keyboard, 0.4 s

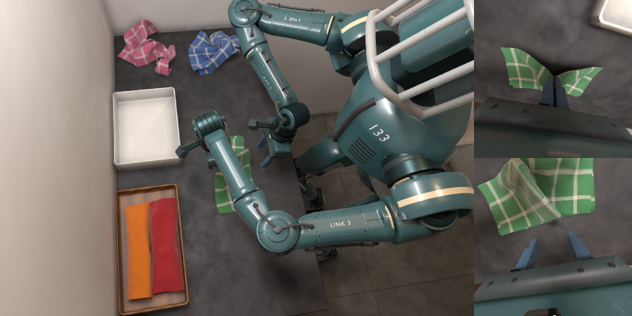R 139 1003 475, -28 96 -8, -17 3 99, 58. L 4 970 436, 13 99 1, -16 1 99, 3. Camera 1063, 5 91 42, 100 -6 0

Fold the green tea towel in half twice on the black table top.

R> a13 r3 w7 k2 q1 L> x3
